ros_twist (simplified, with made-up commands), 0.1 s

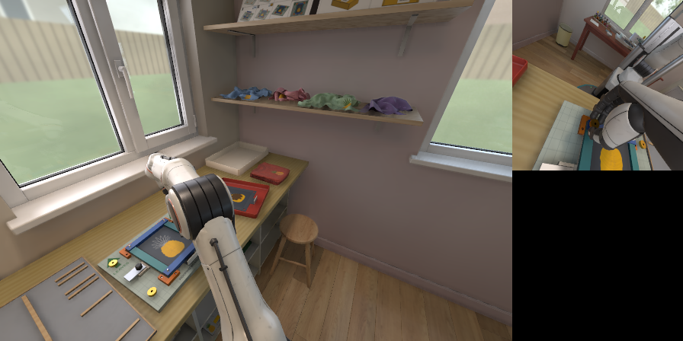R 558 -114 867, 0 -1 -100, -99 -12 0, 16, tips 22 48 176, 33 86 178, 9 85 177, -15 61 79, -31 60 72. Base. Camera 9 94 1452, 64 -59 -49, -68 -73 0

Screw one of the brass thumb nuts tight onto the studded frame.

twist: {linear: {x: 0.000, y: -0.004, z: -0.001}, angular: {x: -0.02, y: 0.02, z: -0.02}}
gripper: {position: 0.001}
thumb: {thumb_x: 0.000, thumb_y: 0.000, thumb_z: 0.000}
index: {index_x: 0.000, index_y: 0.000, index_z: 0.000}
middle: {middle_x: 0.000, middle_y: 0.000, middle_z: 0.000}
ring: {ring_x: 0.000, ring_y: 0.000, ring_z: 0.000}
little: {little_x: 0.000, little_y: 0.000, little_z: 0.000}
cmd_vel: {linear: {x: 0.000, y: 0.000}, angular: {z: 0.00}}
